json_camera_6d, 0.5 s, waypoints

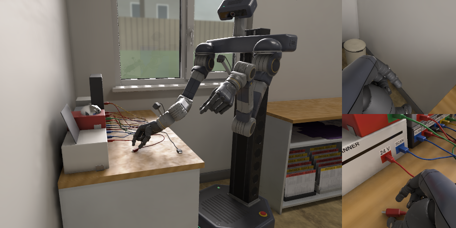R -153 139 1066, -46 84 -29, -71 -15 69, 17, tips 15 24 124, 16 70 125, 7 44 74, -10 41 65, -22 39 59. L 115 -17 842, -73 65 22, 9 -23 97, 18, tips 15 -24 124, 15 -71 125, 6 -43 74, -10 -40 66, -21 -39 60. Base. Camera 1175, 0 -97 -23
{"right": {"position": [-0.153, 0.139, 1.066], "rotation": [-0.537, -0.521, -0.663, -0.709, -0.147, 0.690], "gripper": 0.017, "thumb": [0.015, 0.024, 0.124], "index": [0.016, 0.070, 0.125], "middle": [0.007, 0.044, 0.074], "ring": [-0.010, 0.041, 0.065], "little": [-0.022, 0.039, 0.059]}, "left": {"position": [0.115, -0.017, 0.842], "rotation": [-0.681, -0.724, -0.106, 0.091, -0.228, 0.970], "gripper": 0.018, "thumb": [0.015, -0.024, 0.124], "index": [0.015, -0.071, 0.125], "middle": [0.006, -0.043, 0.074], "ring": [-0.010, -0.040, 0.066], "little": [-0.021, -0.039, 0.060]}, "base": [0.000, 0.000, 0.000]}

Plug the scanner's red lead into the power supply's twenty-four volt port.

{"right": {"position": [-0.141, 0.129, 1.064], "rotation": [-0.376, -0.575, -0.727, -0.838, -0.124, 0.532], "gripper": 0.017, "thumb": [0.015, 0.025, 0.124], "index": [0.015, 0.070, 0.125], "middle": [0.007, 0.044, 0.073], "ring": [-0.010, 0.040, 0.065], "little": [-0.022, 0.039, 0.060]}, "left": {"position": [0.115, -0.017, 0.843], "rotation": [-0.682, -0.724, -0.107, 0.090, -0.228, 0.970], "gripper": 0.019, "thumb": [0.015, -0.024, 0.124], "index": [0.015, -0.071, 0.125], "middle": [0.006, -0.044, 0.074], "ring": [-0.010, -0.040, 0.065], "little": [-0.021, -0.039, 0.060]}, "base": [0.000, 0.000, 0.000]}
